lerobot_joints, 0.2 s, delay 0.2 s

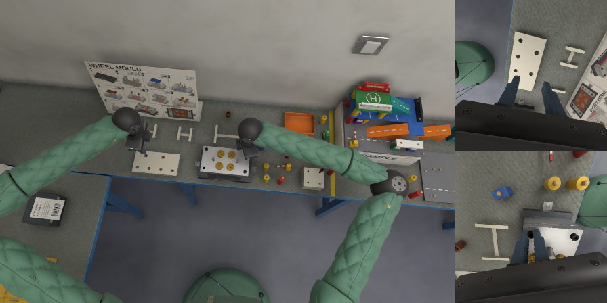R joints 90 39 -83 111 93 -96 -29, 707 -84 99, 0 1 -100, -98 -20 0, 11. L joints 128 54 -123 112 -70 81 134, 710 310 171, 0 -1 -100, 99 -10 0, 42. Torso joints 499. Base. Camera 280 -7 1248, 35 0 -94, 0 -100 0
{"right_j1.pos": 90.1, "right_j2.pos": 38.5, "right_j3.pos": -82.9, "right_j4.pos": 111.3, "right_j5.pos": 92.5, "right_j6.pos": -96.1, "right_j7.pos": -28.6, "right_grip.pos": 10, "left_j1.pos": 128.5, "left_j2.pos": 54.2, "left_j3.pos": -123.4, "left_j4.pos": 111.6, "left_j5.pos": -70.4, "left_j6.pos": 81.4, "left_j7.pos": 133.6, "left_grip.pos": 38, "t1.pos": 499.4, "forward.pos": 0.0, "left.pos": 0.0, "turn_left.pos": 0.0}

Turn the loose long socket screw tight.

{"right_j1.pos": 91.1, "right_j2.pos": 38.6, "right_j3.pos": -83.6, "right_j4.pos": 111.3, "right_j5.pos": 92.8, "right_j6.pos": -96.3, "right_j7.pos": 23.8, "right_grip.pos": 0, "left_j1.pos": 129.1, "left_j2.pos": 54.0, "left_j3.pos": -123.8, "left_j4.pos": 111.6, "left_j5.pos": -70.0, "left_j6.pos": 81.3, "left_j7.pos": 133.5, "left_grip.pos": 38, "t1.pos": 496.7, "forward.pos": 0.0, "left.pos": 0.0, "turn_left.pos": 0.0}
